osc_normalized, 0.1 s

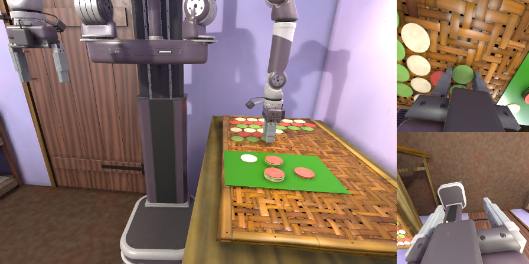R 347 -224 302, 0 0 -100, 0 -100 0, 94. L 143 464 54, 0 0 -100, 100 -7 0, 51. Base. Camera 924 198 377, -93 -1 -37, -2 100 1

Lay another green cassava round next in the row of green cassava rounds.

[0.000, 0.000, 0.000, 0.000, 0.000, 0.000, -1.00, 0.000, 0.000, 0.000, 0.000, 0.000, 0.000, -0.07, 0.000, 0.000, 0.000]
